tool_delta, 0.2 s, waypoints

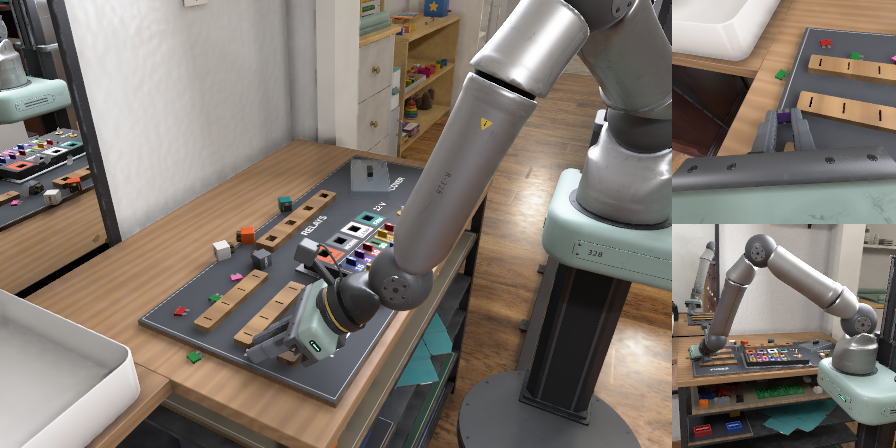R -101 487 521, -80 59 10, 14 2 99, 17. Base. Camera 521, 0 49 87, 100 0 0

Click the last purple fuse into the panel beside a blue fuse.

R535516460487486527483 B500500500
